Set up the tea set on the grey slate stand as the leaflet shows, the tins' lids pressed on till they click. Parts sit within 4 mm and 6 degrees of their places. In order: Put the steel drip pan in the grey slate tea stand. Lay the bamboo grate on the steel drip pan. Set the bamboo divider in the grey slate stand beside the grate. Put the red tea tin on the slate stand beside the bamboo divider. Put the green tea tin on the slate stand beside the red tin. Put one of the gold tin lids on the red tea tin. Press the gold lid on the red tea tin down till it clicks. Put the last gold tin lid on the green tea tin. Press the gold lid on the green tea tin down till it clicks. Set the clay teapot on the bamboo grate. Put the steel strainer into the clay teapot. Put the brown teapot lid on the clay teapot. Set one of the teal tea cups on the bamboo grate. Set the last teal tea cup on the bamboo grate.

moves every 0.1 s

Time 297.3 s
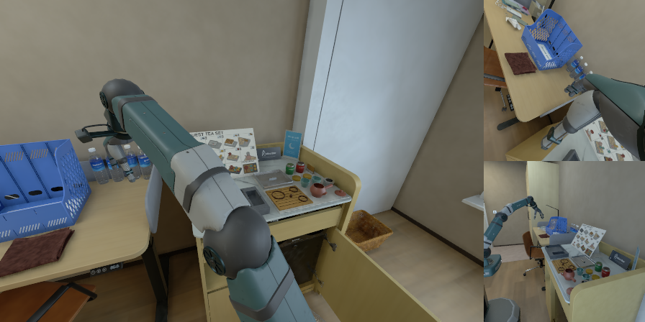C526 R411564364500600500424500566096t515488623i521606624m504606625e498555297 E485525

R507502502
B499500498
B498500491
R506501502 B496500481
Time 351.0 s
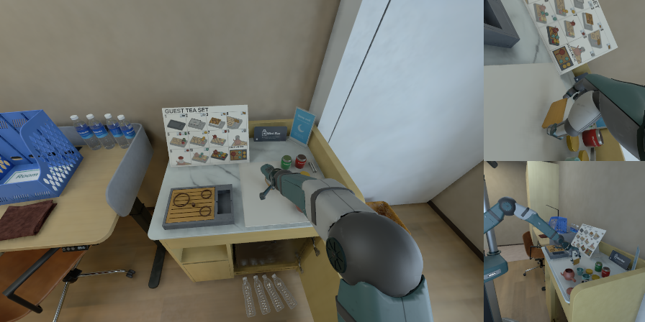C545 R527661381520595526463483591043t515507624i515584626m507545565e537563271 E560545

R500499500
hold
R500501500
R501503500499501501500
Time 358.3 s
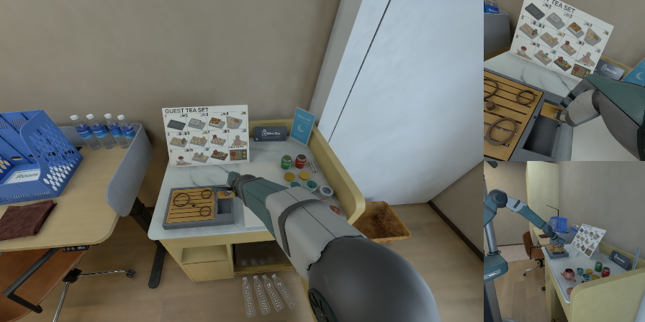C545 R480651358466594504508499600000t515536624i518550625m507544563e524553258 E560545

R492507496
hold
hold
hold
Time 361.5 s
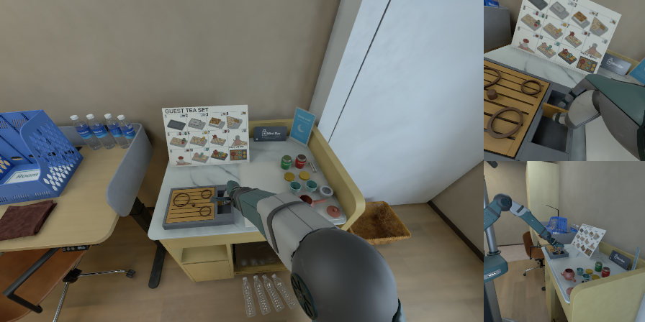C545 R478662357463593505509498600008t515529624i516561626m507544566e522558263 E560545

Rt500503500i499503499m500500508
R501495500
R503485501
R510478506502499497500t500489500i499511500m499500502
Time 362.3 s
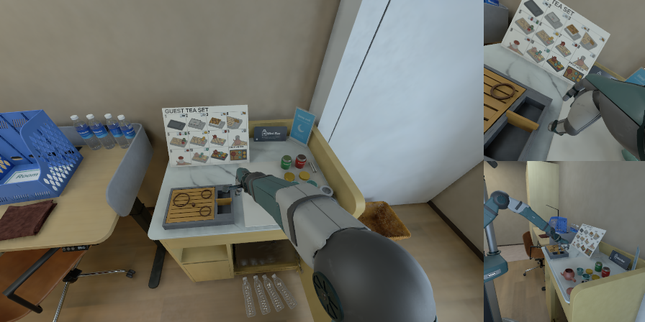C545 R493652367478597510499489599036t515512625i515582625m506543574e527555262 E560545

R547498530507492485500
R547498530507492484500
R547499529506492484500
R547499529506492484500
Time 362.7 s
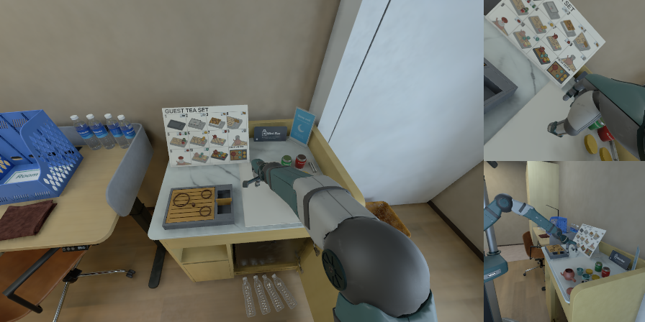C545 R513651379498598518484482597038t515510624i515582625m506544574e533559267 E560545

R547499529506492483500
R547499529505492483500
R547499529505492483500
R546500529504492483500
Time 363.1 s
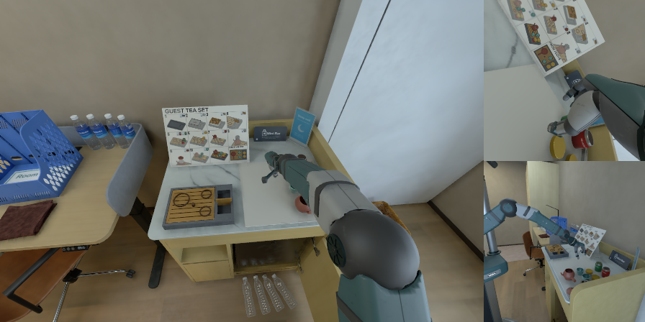C545 R533651392519595525468482593038t515510624i515583625m506544574e539565273 E560545

R546499528504492482500
R546499528504492482500
R545500528503492482500
R544500527503492483500
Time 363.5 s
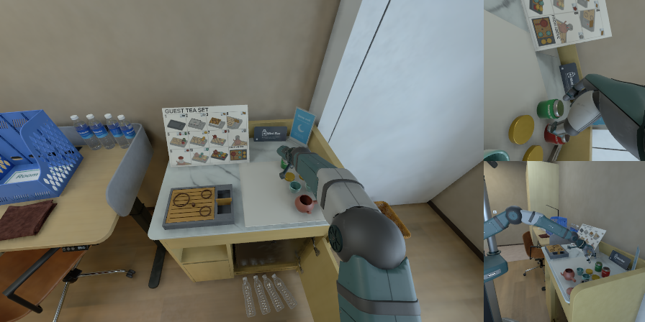C545 R552651404538586532453488588038t515510624i515583625m506544574e545574279 E560545

R541500526503493484500
R538500523502493485500
R532500519501494487500
R526500516501495489500
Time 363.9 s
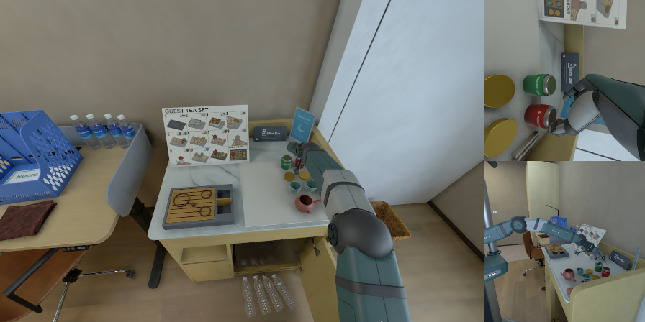C545 R567650413552577538444497583038t515510624i515583625m506544574e550585285 E560545

R520500512501497492500
R514500508501498495500
hold
hold
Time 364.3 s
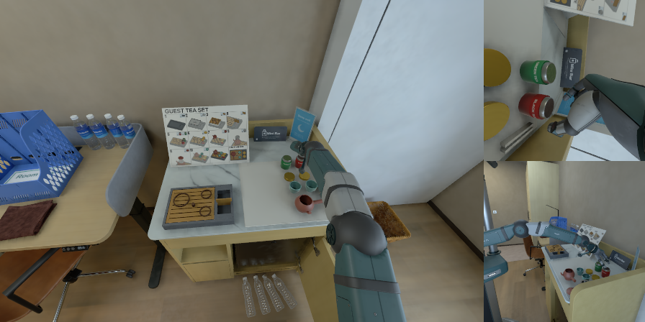C545 R571650416555573540442500581038t515510624i515583625m506544574e552591287 E560545

hold
hold
R501508500
R500516500500500499500
R500518500
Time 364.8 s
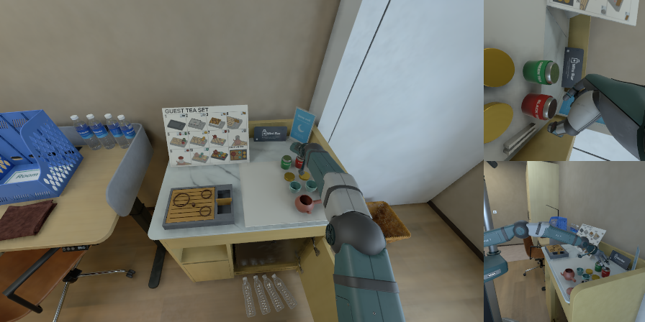C545 R572653416556573540442500581038t515510624i515583625m506544574e552592288 E560545

R500514500t500506500i500495500
R500509499500500500500
Rt500506500i500495500
R500501500t500504500i500495500
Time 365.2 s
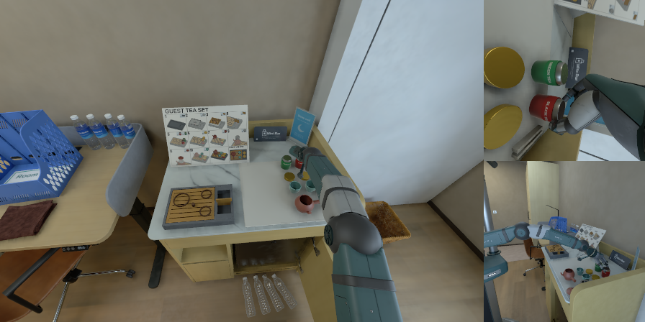C545 R572658416556573540441500581031t515515624i515578625m506544574e552594288 E560545

Rt500504500i500495500
Ri500495500
Rt500501500i500497500
Rt500506499i501493499m500500498
Rt501507499m500500497
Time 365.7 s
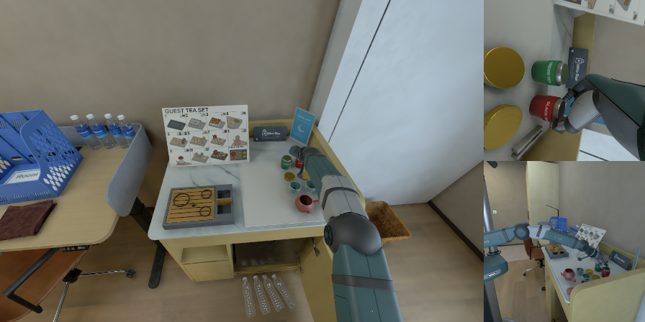C545 R572658416556573540441500581026t515518624i515574625m506543573e552594288 E560545

Rt501510498i501490498m500500497
Rt501510498i501490498m500500497
R500498500t501511498i501489498m500500497
R500489500t501512498i501488498m500500497
R499477499t501513498i502487498m500500497
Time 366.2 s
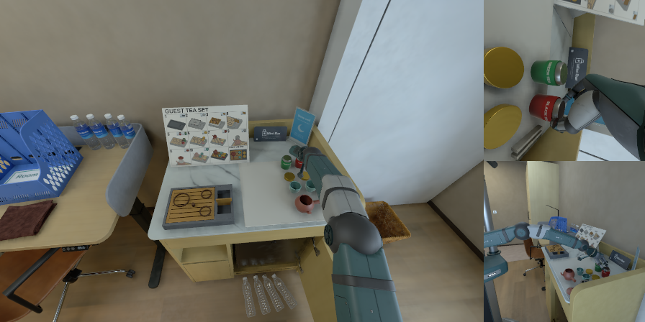C545 R572656416556573540441500581025t515519624i515573625m506544569e552593288 E560545

R495464496t501514498i502486498m500500497
R489458491500499500500t501512498i502488498m500500497
R477463482500497500500t501514498i501487497m500500497
R465473474500495500500t501515497i501485496m500500497
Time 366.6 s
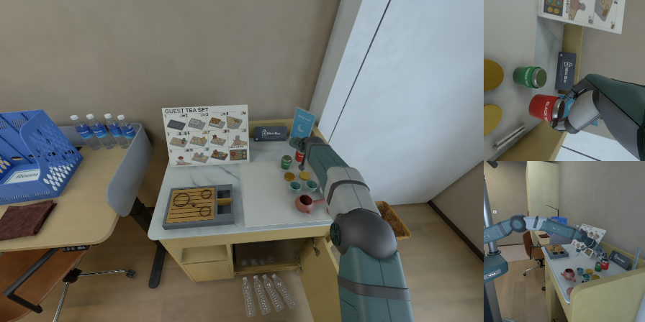C545 R568643413555573541440500580024t515519624i516573626m506544566e550581283 E560545

R457486468500494500500t501516497i501484496m500501498
R455495466500494500500m500501498
R454500465499493500500i502485497
R454501466499493500500
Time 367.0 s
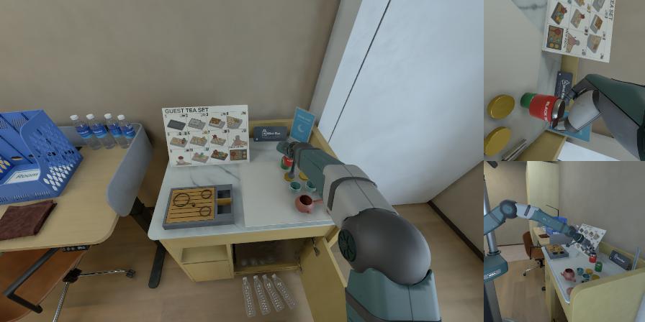C545 R548638399551572547433500574025t515519624i514572625m506545563e543565273 E560545

R453501466500493500500
R453501466500493501500
R453500466499492500500
R453500466499492500500
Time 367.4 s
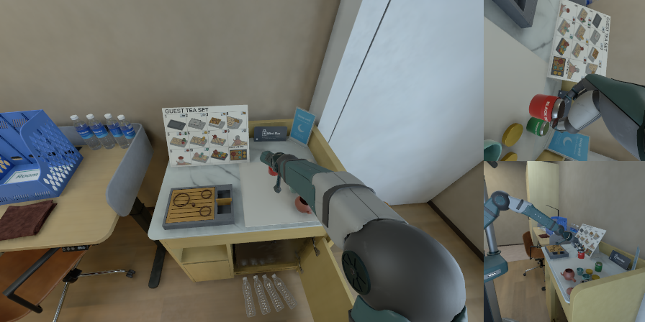C545 R529638385546572552425500566025t515519624i515572625m506545563e537556264 E560545

R453501466499492500500
R453501465499492500500
R453500465500491500500
R452500465500491500500
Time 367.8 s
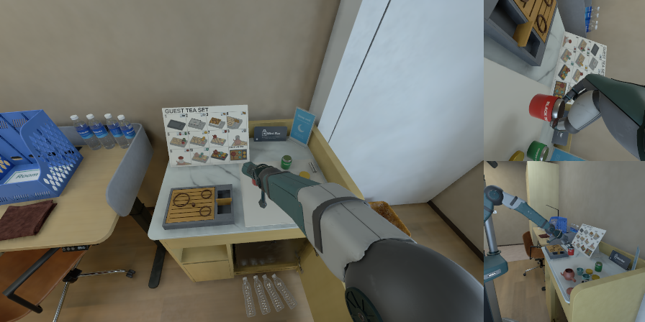C545 R510639371539572557417500556025t515519624i515572625m506545563e532550255 E560545

R453501466499491500500
R453501466499491500500
R454501467500491500500
R457502469500491500500
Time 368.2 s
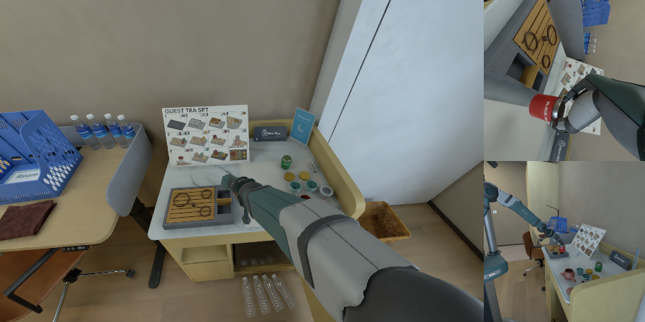C545 R491639358531573561411500545025t515519624i515572625m506545563e527546248 E560545

R463504473500492500500
R470508478499494500500
R479511485500496501500
R488512491500498500500
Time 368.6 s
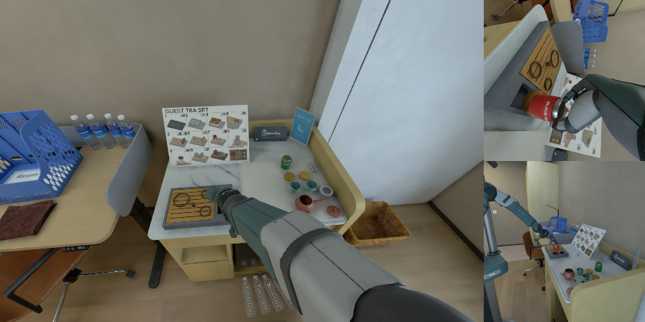C545 R479641349525573564407500537025t515519624i515572625m506545563e524546246 E560545

R494508496500499500500
hold
R499500499
R500500499500500500500
hold
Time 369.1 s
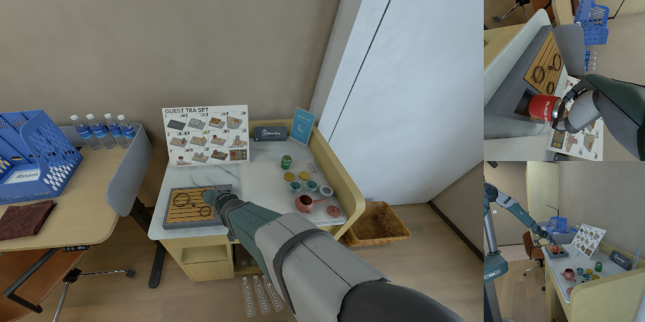C545 R477644348524573564406500535025t515519624i515572625m506545563e523546247 E560545

R500502500499500500500
R500504501
R500505501499501500500
R501505501499501500500
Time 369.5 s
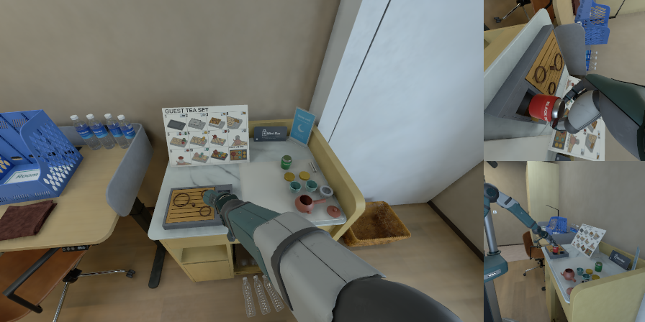C545 R477646348524573563407500536025t515519624i515572625m506545563e522547248 E560545

R501506500
R500506499
R500506499500500500500
R500505500
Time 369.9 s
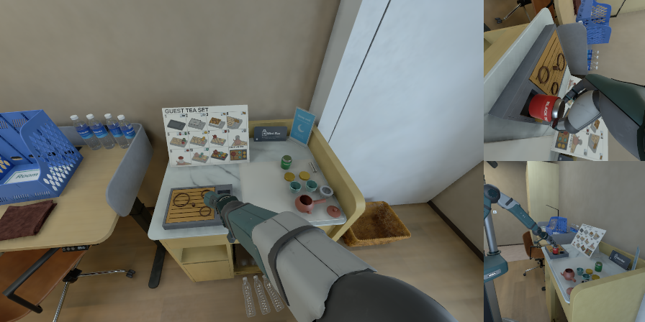C545 R477648348525574563407500536025t515519624i515572625m506545563e522548249 E560545

R500505500
R500505500
R500506499
R500506499
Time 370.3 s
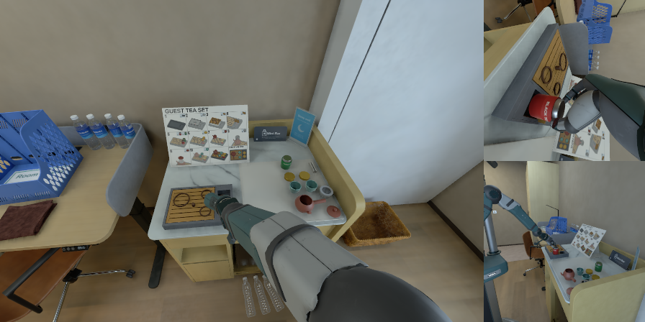C545 R477651348525574563407500536025t515519624i515572625m506545563e521549250 E560545

R500506500
R500505500
R500505500
R500505500
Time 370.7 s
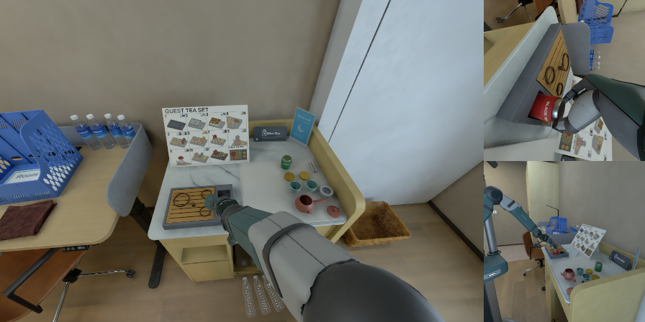C545 R477653348525574563407500536025t515519624i515572625m506545563e520550251 E560545

R500506500
R500506499
R501506499
R500505500
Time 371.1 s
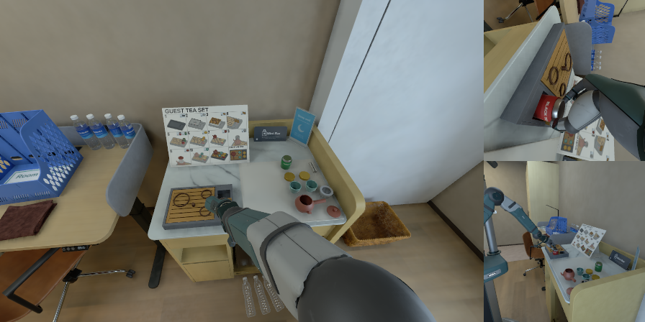C545 R477656348525574563407500536025t515519624i515572625m506545563e520551253 E560545

R500505500t501512498i502488498
Rt500504499i500496499
Rt500499500i500501500
Rt500497500i500503500
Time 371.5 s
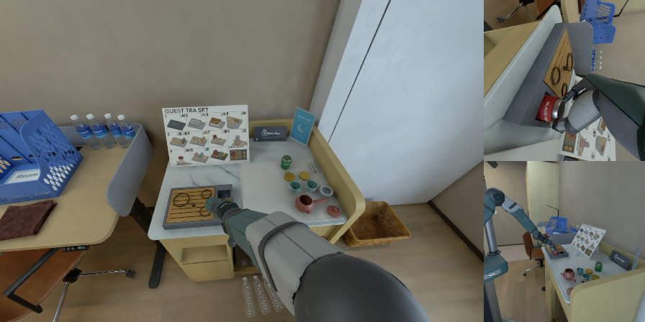C545 R477657348525574563407500536026t515518624i515573625m506545563e519551253 E560545

Rt500495500i500505500
Rt500495500i500507500m500499505
Rt500497500i500505500m500498507
R501498501t500499500i500502500m500498508
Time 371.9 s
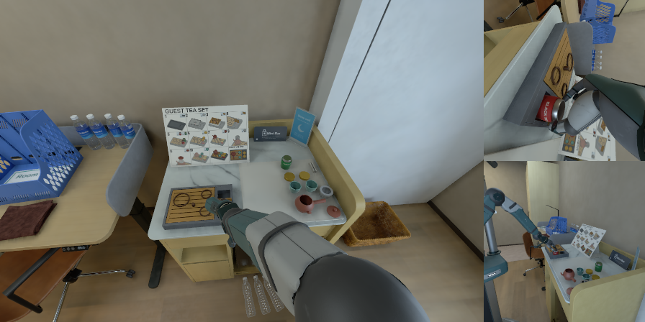C545 R477657348525574563407500536034t515513624i515580625m506543567e519551253 E560545

R506494504500501500500t500501500m500500506
R512489510500503500500m500501505
R521488519500505500500
R529490526500507500500t500497500i500503500
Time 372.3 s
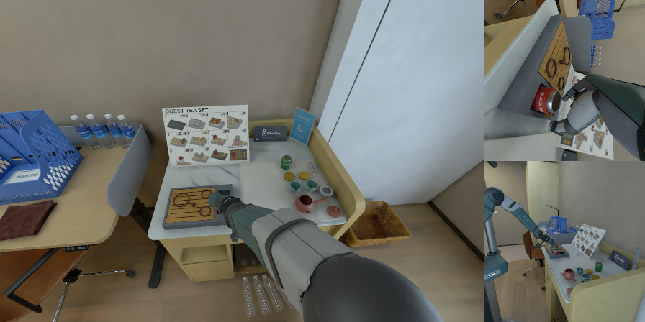C545 R481654352527574562408500540033t515514624i515580625m506543573e521551254 E560545

R536494532500508500500
R539496535501509500500
R541497537501509500500
R542498536500508500500
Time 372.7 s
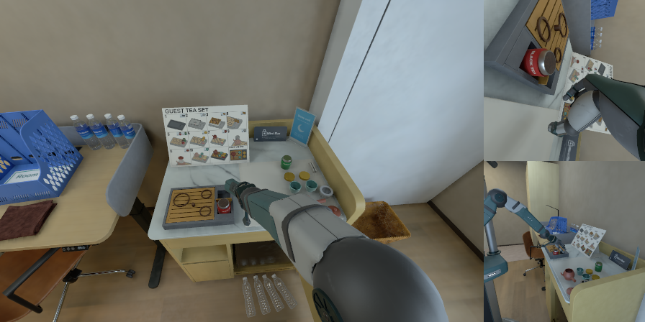C545 R497652366534574558414500550037t515511624i515583625m506544574e526553259 E560545

R542498536500508499500
R542498536501508500500
R542499536501508500500
R542499536501507500500
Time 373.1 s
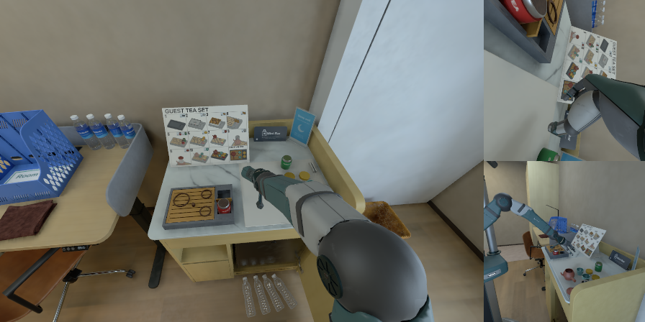C545 R514651381541574554420500560037t515511624i515583625m506544574e531559267 E560545

R541499536501507499500
R541499536501507500500
R542498536501507500500
R542498536501506500500
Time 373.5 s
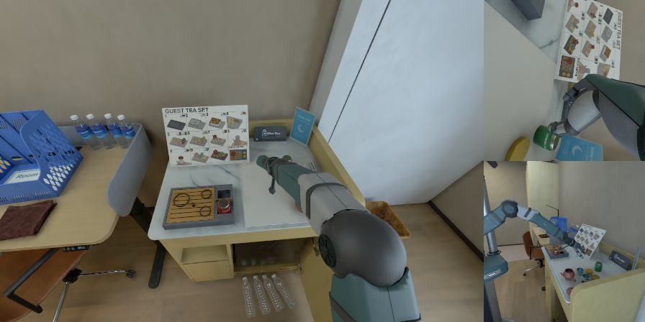C545 R531651395546573550427500568037t515511624i515583625m506544574e537567275 E560545

R539499534501506499500
R536499531501505500500
R531499527500504500500
R526499522500504500500
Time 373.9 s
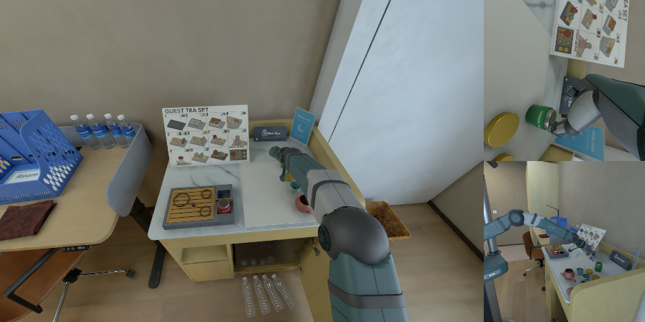C545 R546650408550573546432500574037t515511624i515583625m506544574e542578282 E560545

R520499517
R515499513501502500500
R508499507
hold
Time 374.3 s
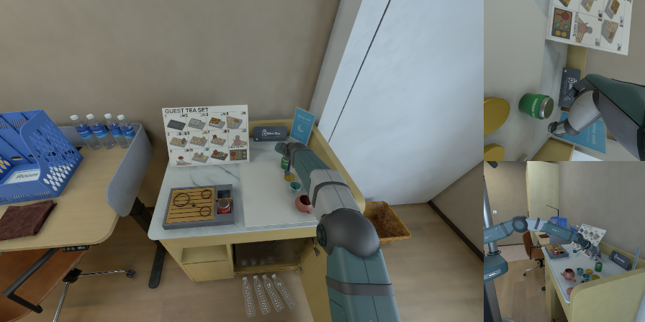C545 R553650414552573545435500576037t515511624i515583625m506544574e544585285 E560545

hold
hold
R501509500
R501517499
R500519499
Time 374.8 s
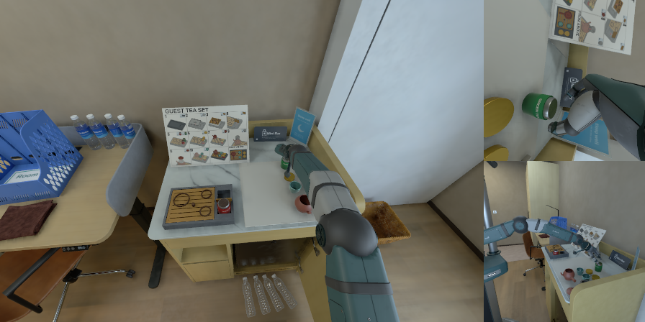C545 R553654414552573545435500576037t515511624i515583625m506544574e545587286 E560545

R500513500t500506500i500495500
R500508500
R500504500i500495500
Rt500504500i500495500
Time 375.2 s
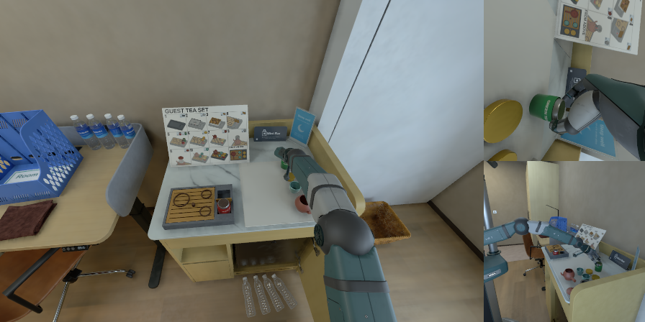C545 R553658414552573545435500576030t515516624i515578625m506544574e545589287 E560545

R500500499t500503500i500495500
Rt500503500i500495500
Rt500499500i500495500
Rt501502500i501497500
Rt501509499i501492499m500500498
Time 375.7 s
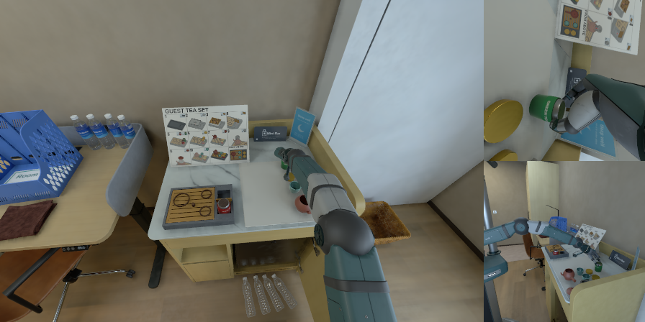C545 R553658414552573545435500576028t515516624i515574626m506544574e545588287 E560545

Rt502516497i502487497m500500497
Rt502517497i502485497m500500497
R498500499t501513498i501488498m500500497
R491499494500498500500t500507499i500493499m500500497
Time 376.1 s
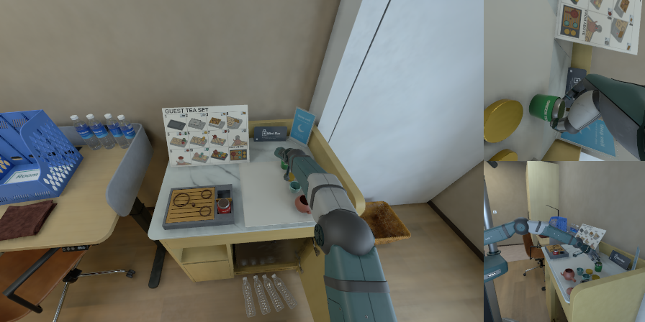C545 R553658414552573545435500576025t515519624i515573625m506544571e545588287 E560545

R483497488500497499500m500500497
R473494481500496500500m500500497
R465492476500495500500t501508499m500500497
R459491472500494500500t501509499i501492499m500500497
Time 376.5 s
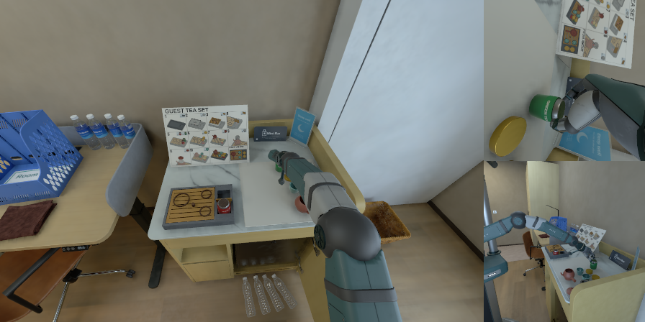C545 R542656407549573548430500572025t515519624i515573625m506544567e541579282 E560545

R456492470500493500500t501510498i502490498m500500497
R454492469500493500500t501512498i502488498
R454492469500493500500t501513498i502487497m500501498
R455491469499493501500t501515498i502485497
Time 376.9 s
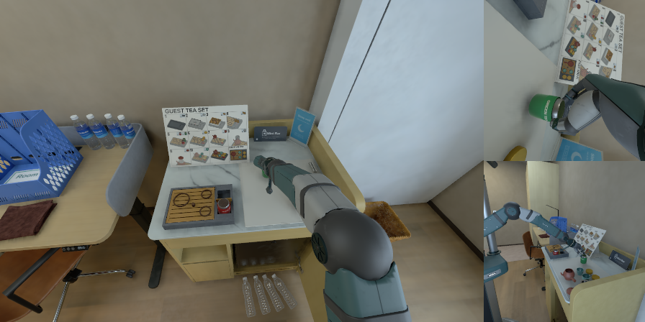C545 R526653396545572552424500565025t515519624i515573625m506544564e534568275 E560545

R455491469499493500500t501517497i502484496
R454491469499492500500
R453492469500492500500
R453492468500492500500
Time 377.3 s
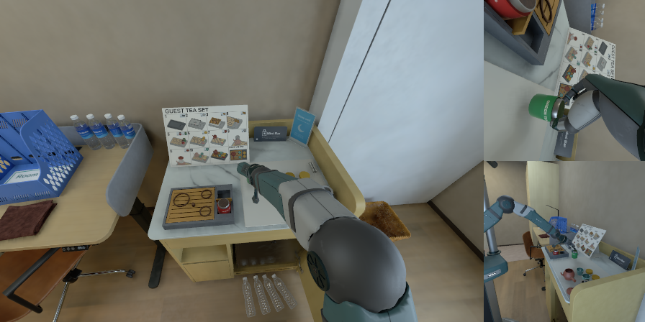C545 R505649382538572557417500556025t515519624i516573625m506545563e528560267 E560545

R454492468500492500500
R456492470499492500500
R459493473499492500500
R464493476500493500500
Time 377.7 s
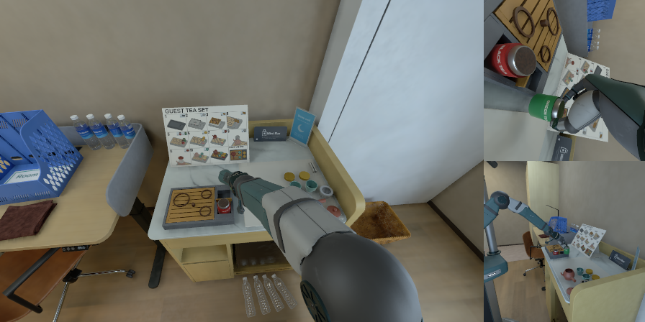C545 R487646370531573561411500545025t515519624i516573625m506545563e523555260 E560545

R470495479500494500500
R477495484500496501500
R483497488499497500500
R490498494500498500500
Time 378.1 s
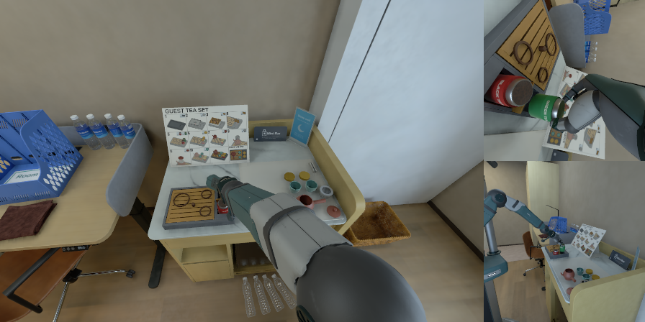C545 R477644364527573563408500539025t515519624i516573625m506545563e520553256 E560545

R496499498500499500500
hold
hold
R500501500
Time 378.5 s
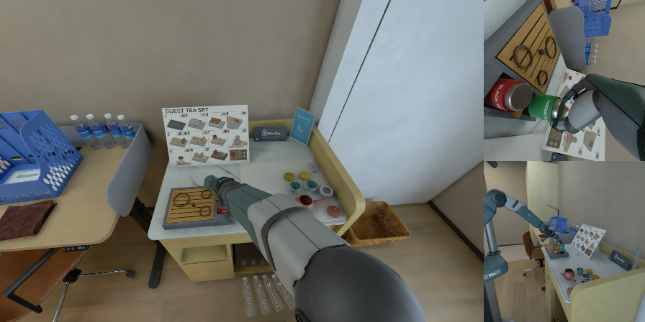C545 R476644363526573563408500539025t515519624i516573625m506545563e520553256 E560545

R500503500499501501500
R500505501498501501500
R500505501
R501505501499500500500
